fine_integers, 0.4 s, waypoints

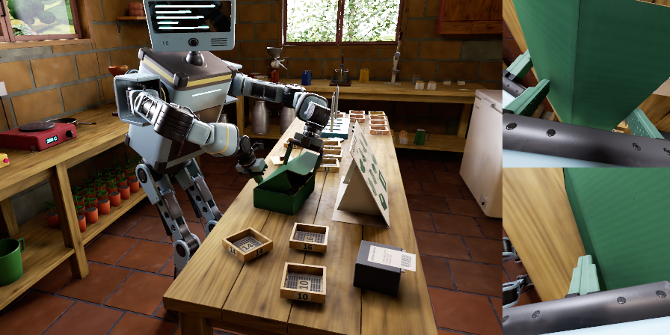R 436 -12 816, 18 45 -87, 97 4 22, 0. L 581 32 906, -11 -44 -89, 98 8 -16, 110. Base. Camera 1174 -1102 1406, -55 75 -37, 81 58 -2
43625,-1238,81559,-19452,-21257,-6990,0,58066,3213,90637,19074,21362,-6036,11000,0,0,0

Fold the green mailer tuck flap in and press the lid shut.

43655,-1281,81483,-19454,-21251,-6977,32,56080,3046,88543,19475,21436,-7038,11000,-7,-2,0
